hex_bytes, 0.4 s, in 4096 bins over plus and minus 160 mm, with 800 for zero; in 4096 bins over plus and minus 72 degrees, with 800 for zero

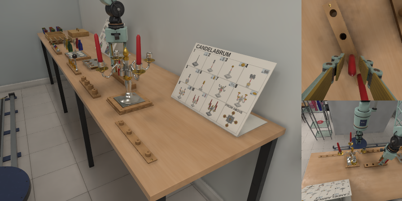R -202 430 1307, -1 100 -1, -100 -1 0, 44. Base. Camera 507, -1 45 89, 100 2 0

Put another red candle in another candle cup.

7FE8038367FE7FA800C03800800800
